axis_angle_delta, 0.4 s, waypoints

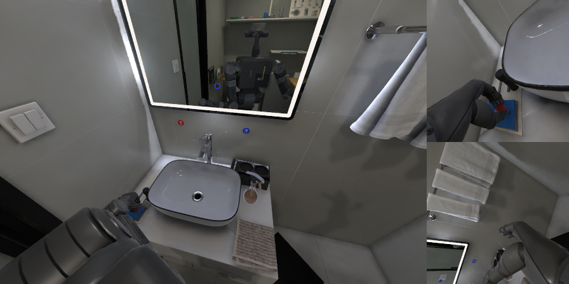R 384 -363 1127, 41 91 9, 85 -35 -39, 96, tips 15 -12 123, 21 106 124, 4 106 125, -13 107 122, -28 104 102. L 145 577 768, 2 12 -99, -61 -79 -11, 10, tips 16 -35 124, 25 -59 125, 6 -60 125, -10 -42 56, -22 -42 51. Base. Head 35 36. Camera 68 50 1440, 65 47 -60, 58 -82 -1

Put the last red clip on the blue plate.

right position: 0.0 0.0 0.0
left position: -0.1 -0.5 -0.4; rotation: 0.46 -0.60 -0.66 1.0; gripper: 0.0; thumb: 0.2 -1.9 -0.7; index: -0.3 1.0 -0.4; middle: 0.1 0.8 -0.4; ring: 0.0 0.0 0.0; little: 0.1 0.1 0.1
base: 0.0 0.0 0.0
head: -0.1 0.0
